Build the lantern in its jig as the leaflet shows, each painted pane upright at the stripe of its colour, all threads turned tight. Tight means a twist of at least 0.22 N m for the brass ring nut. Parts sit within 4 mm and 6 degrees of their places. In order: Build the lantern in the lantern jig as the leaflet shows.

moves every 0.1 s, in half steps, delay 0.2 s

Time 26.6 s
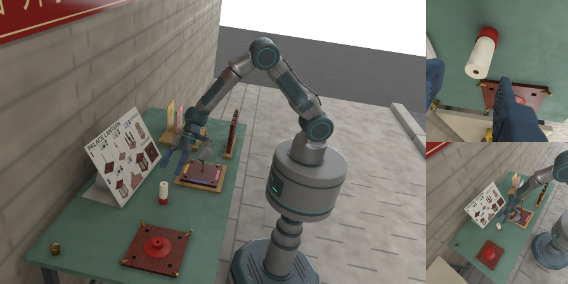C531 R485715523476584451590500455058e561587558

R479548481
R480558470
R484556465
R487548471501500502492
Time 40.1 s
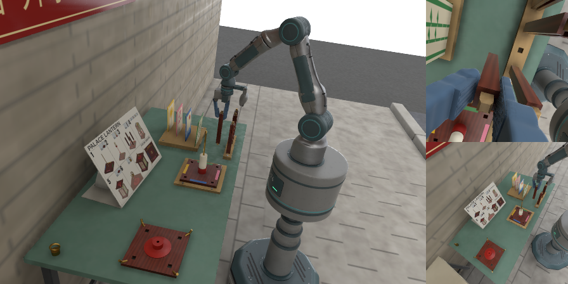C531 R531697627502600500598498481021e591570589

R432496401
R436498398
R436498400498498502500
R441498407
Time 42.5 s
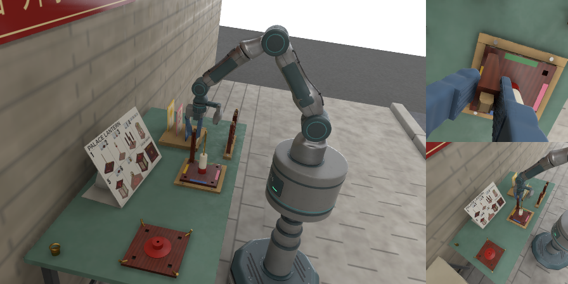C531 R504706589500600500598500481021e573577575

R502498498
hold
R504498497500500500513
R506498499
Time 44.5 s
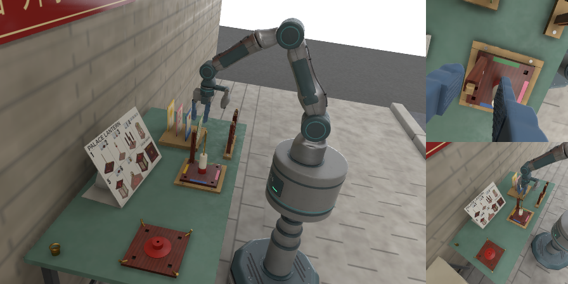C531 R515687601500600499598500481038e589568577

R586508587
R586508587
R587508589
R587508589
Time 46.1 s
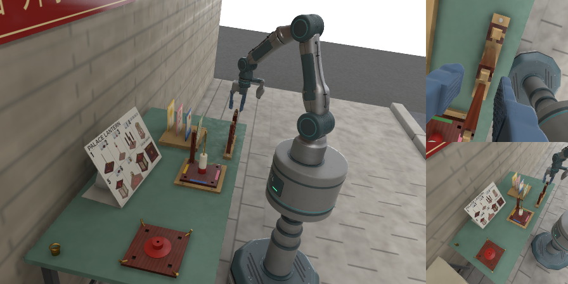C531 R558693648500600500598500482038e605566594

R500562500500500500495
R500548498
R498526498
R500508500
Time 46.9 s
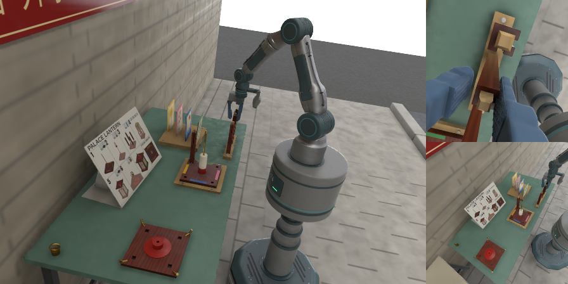C531 R557707648501600500598499483028e599571601

hold
hold
hold
hold
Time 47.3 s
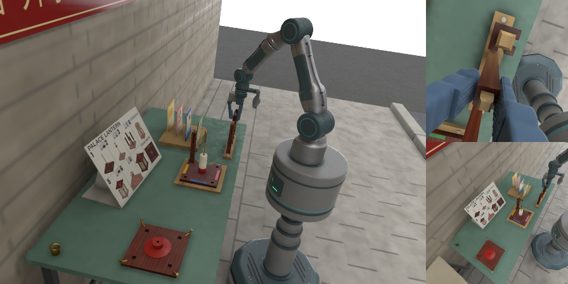C531 R557707648501600500598499483021e599571601

R502476498
R499456494500504500500
R478452467500524500500
R452464438500546502500
R435480415500562502500
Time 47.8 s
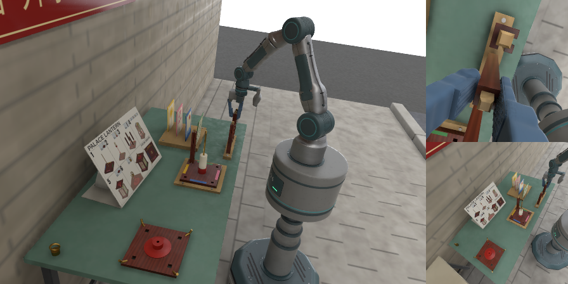C531 R557703648501600500598499482021e600569599

R431490406499570503500
R435496400498572501500
R443494398498572501500
R456494393497572503500
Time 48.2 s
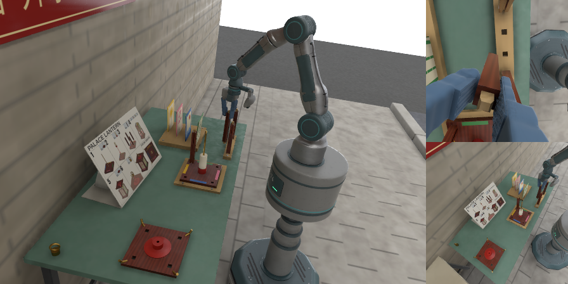C531 R542698630501600501578500437021e597567588

R468494388497574503500
R482494382498574503500
R493496379499572502500
R499496383498568501500
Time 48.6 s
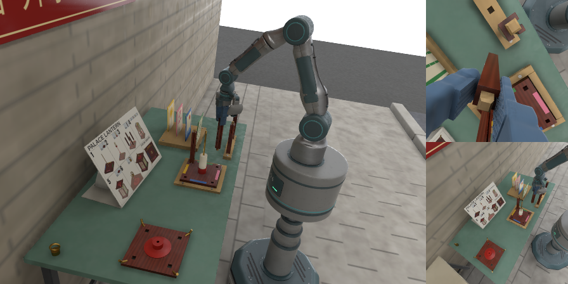C531 R534697610501600501541500409021e595566580

R500498395498562502500
R502508428496542502500
R503516462496522500500
R502514488498510500500
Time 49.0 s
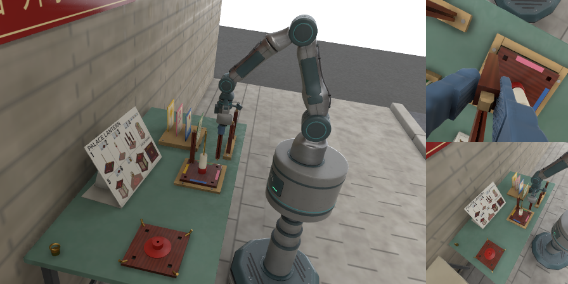C531 R533697586501600502492502400021e597564571

hold
hold
hold
R504500497
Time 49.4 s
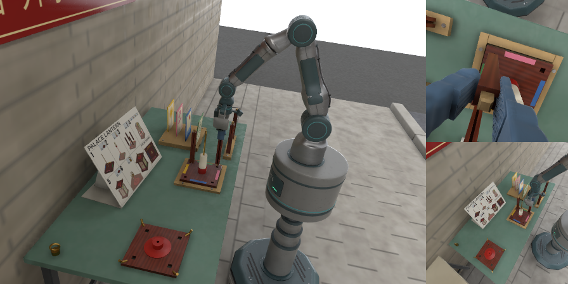C531 R533700581501600500481501402021e595564570

R504504497498498500500
R504508499
R504508499
R502508500
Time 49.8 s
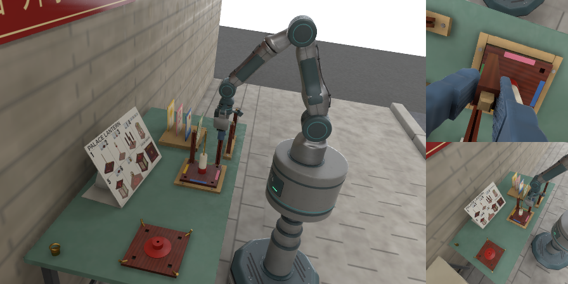C531 R533700581500600500482500402021e595565570

R502508498
R502508500
R504506499
R504506499
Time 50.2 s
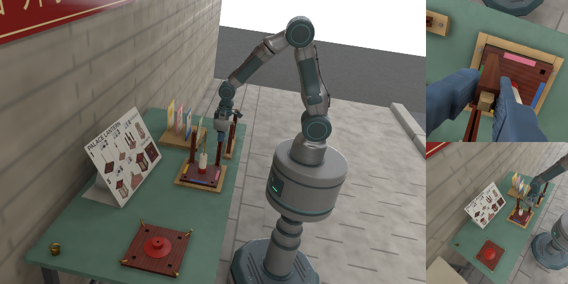C531 R533703581501600500482500402021e593565570

R502506498
R502506498
R502504500
hold
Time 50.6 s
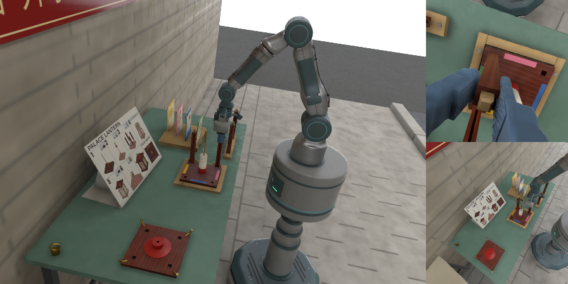C531 R533705581501600500482500402021e591566570

hold
hold
R501498496500500500513
R501498494
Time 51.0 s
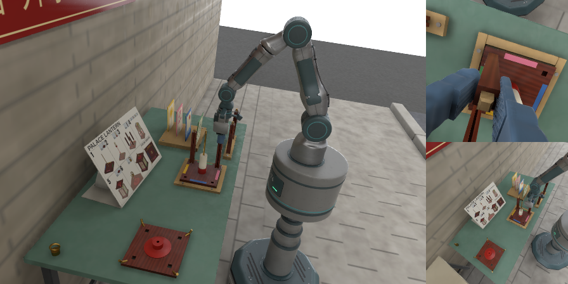C531 R533705581500600500482500402021e591566571

hold
hold
hold
hold
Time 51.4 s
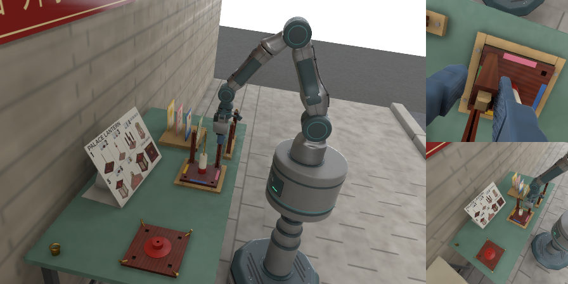C531 R533705581501600500482500402034e591566570

hold
R504478499
R504456499
R507428507
R511414518500500500504
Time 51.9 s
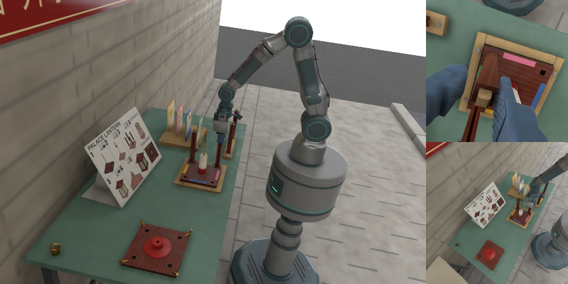C531 R533703581501600499482500402034e592566570

R523426551
R537450583
R545474604
R548492607502500500500
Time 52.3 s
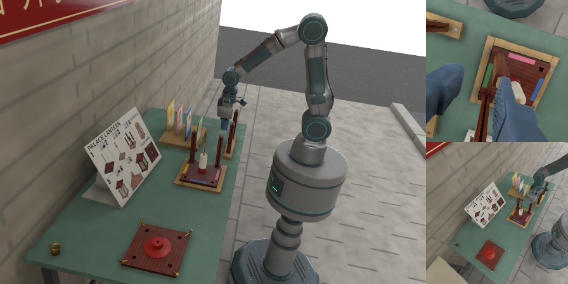C531 R536688588500600499482499402038e605561570

R547510603
R543520594
R532526567
R521528539
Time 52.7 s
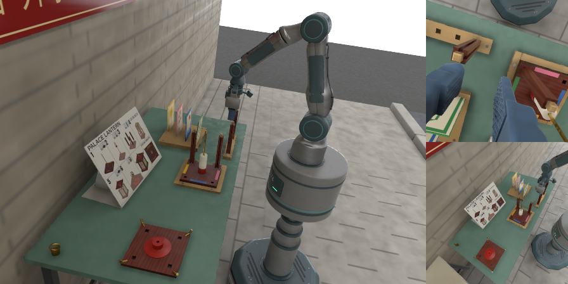C531 R546688612500600499482499402038e609561577

R511518516
hold
hold
hold
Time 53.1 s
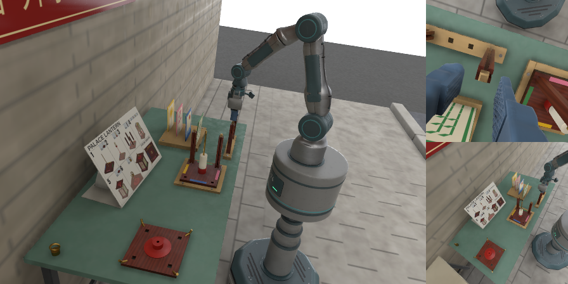C531 R549692618500600499482499402038e607562580

R502516502502500500497
R503538504502502500495
R501558504
R502564502500500502495
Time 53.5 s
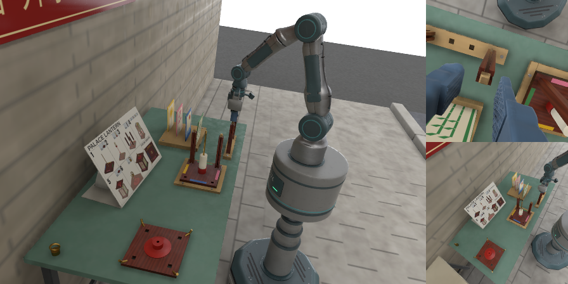C531 R549696618501600500482500402033e604563582

R504548501
R505526503
hold
hold
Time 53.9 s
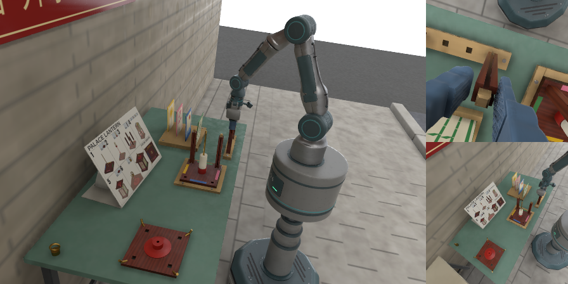C531 R549706619500600500482500402028e598566586

R502498500
R502498500502500500472
hold
R502496498500500500500
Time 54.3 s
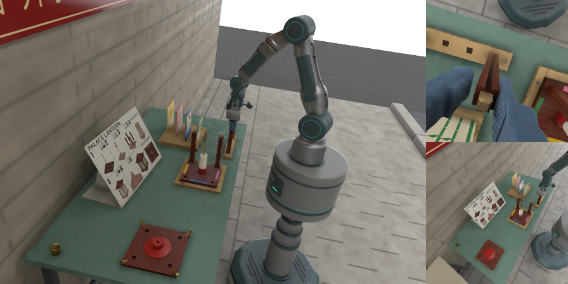C531 R549707619500600500482500402028e597566587

hold
hold
hold
R502476500
R495456497500498500500
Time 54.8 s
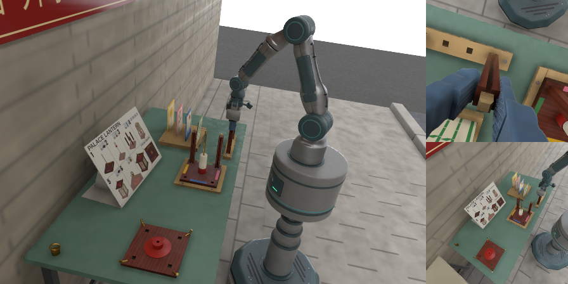C531 R549707619500600500482500402021e597566587

R463454487500484500500
R422466475500468500500
R391480469500456500500
R379490466500450500500
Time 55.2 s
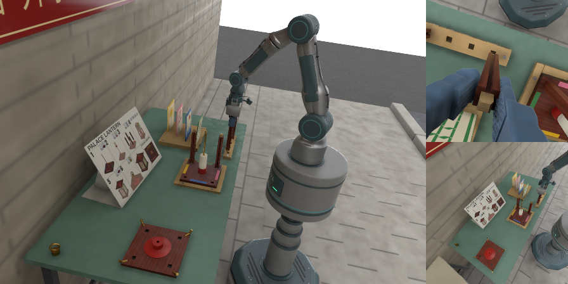C531 R543699617500600500490500401021e597566583

R379494463500450502500
R379494464500450502500
R379494464500448502500
R378496460499448502500
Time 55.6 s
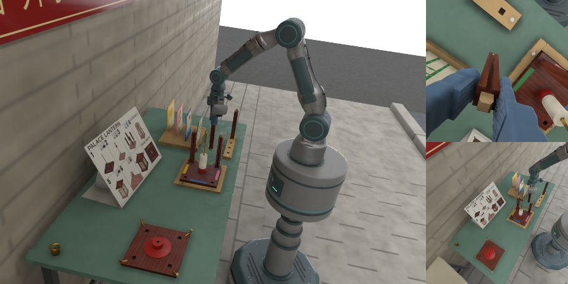C531 R521698612501600501521501402021e586570583

R386496445499444502500
R406494426499438502500
R449494402501436503500
R493496381500438503500
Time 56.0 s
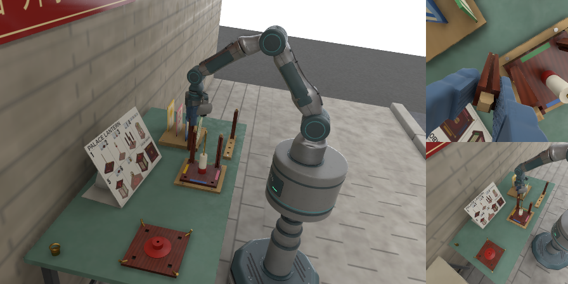C531 R495697603501600500557500418021e571580580

R526496373499442501500
R542496375499448498500
R543498384499452498500
R539500395498458501500
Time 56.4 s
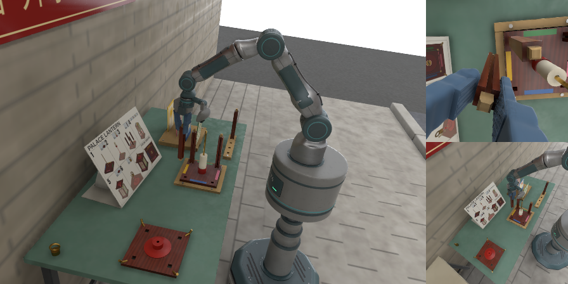C531 R490697579500600501587500451021e569580570

R529510429498470501500
R518518464498484499500
R508516488
hold
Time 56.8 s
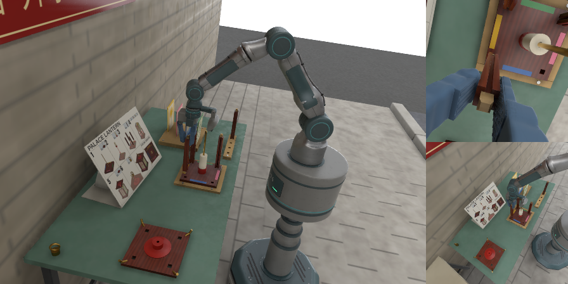C531 R497698557500600501598500481021e573576560

hold
hold
hold
hold
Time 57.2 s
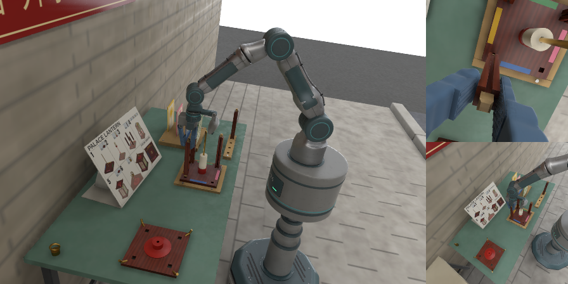C531 R498700557501600500598499482021e573577560

R500500502
R499504504
R499508504
R500508502
R502506500
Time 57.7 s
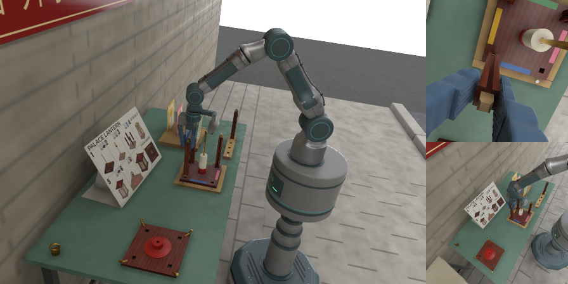C531 R497701557501600500598499482021e572577560

R504506499
R504508499
R502510500
R502508500
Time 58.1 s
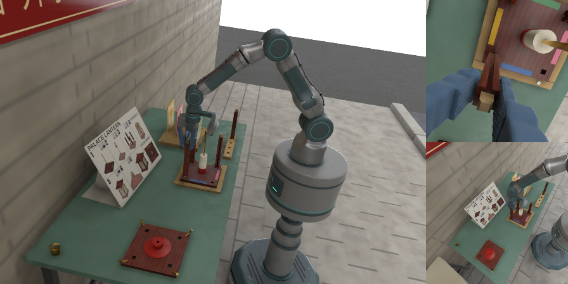C531 R497703557501600500598499482021e571578560

R502506500
hold
hold
R502498500500500502513
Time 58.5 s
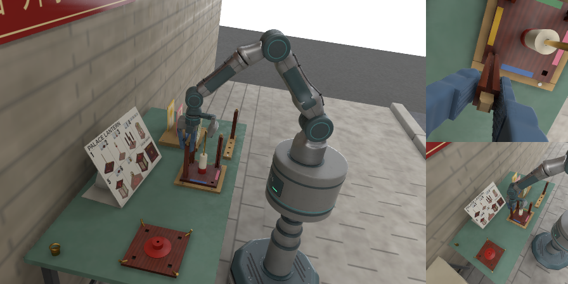C531 R497705557501600500598499482021e570579560

R504498499
R506498499
R506498499
hold
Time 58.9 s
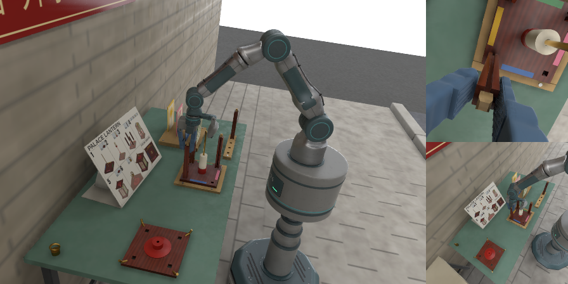C531 R498705557500600500598500482034e570578560

hold
hold
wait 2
R502476500
R502450500500500500503
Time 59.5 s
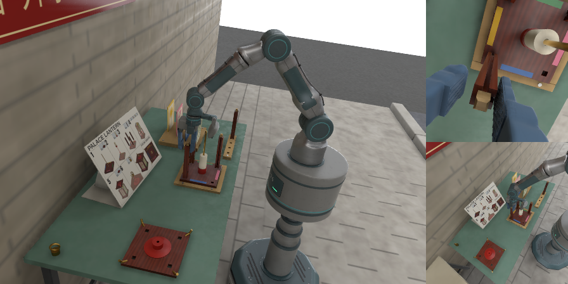C531 R498705557500600500598500482034e570578560

R502418500
R508404509500500500504
R523424547
R539456589
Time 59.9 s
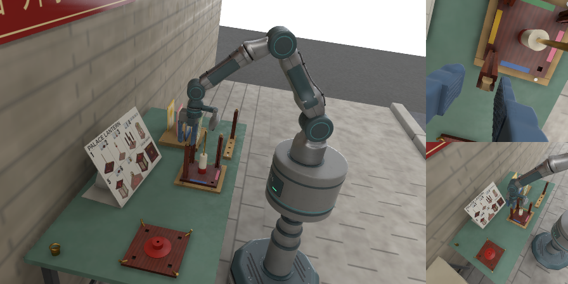C531 R498691558500600500598500482038e578573561

R547482613
R550494617
R552500617
R552498617
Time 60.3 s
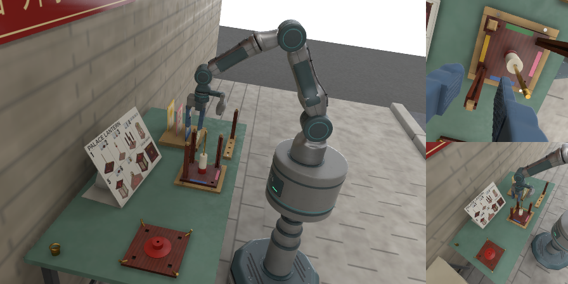C531 R506685576500600499598500482038e585569567

R552498619
R552500619
R552500617504500499500
R552498617
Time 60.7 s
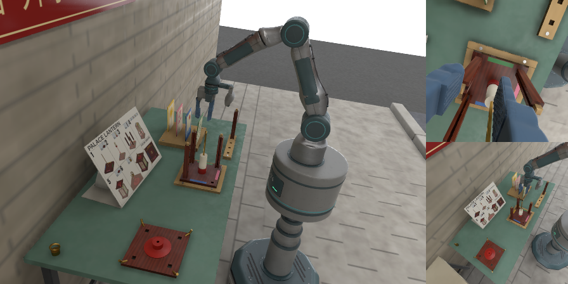C531 R516685601500600499598500482038e591567576

R556498616
R559502613
R568506607
R576508602
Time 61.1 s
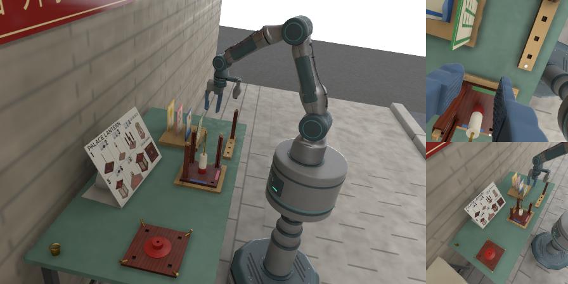C531 R527685625499600499598500482038e595567584

R584512594
R592516589
R594518580
R591518573
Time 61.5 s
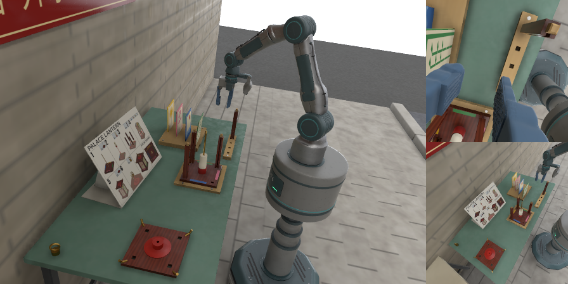C531 R545688649499600499598501482038e601568595

R571514556
R548508538
R526504518
hold
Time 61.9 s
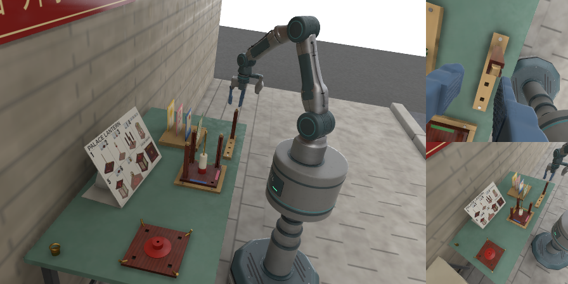C531 R560691661499600499598501482038e605568600

hold
hold
R502516498502502498497
R500538498500502498495
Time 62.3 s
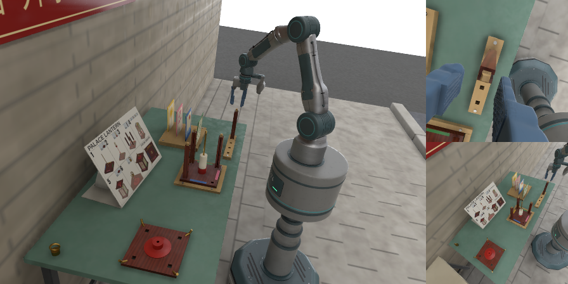C531 R561691662500600500598500482038e605568601

R498560498
R500566498
R500550498502500500495
R498526498
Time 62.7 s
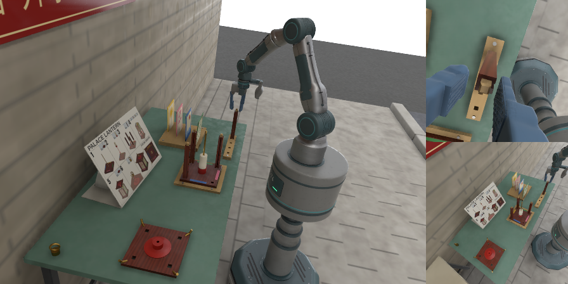C531 R560701662501600499598499481033e602571605

R498508498
hold
hold
R502496500500500502472
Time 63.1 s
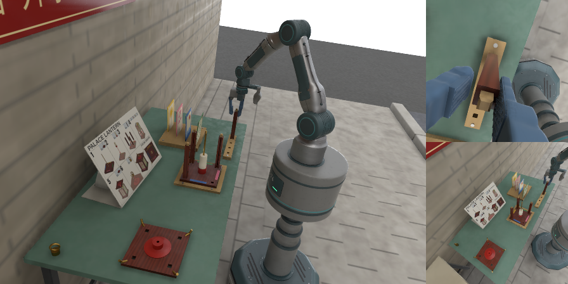C531 R559707662501600500598499481028e599574608

hold
hold
hold
hold
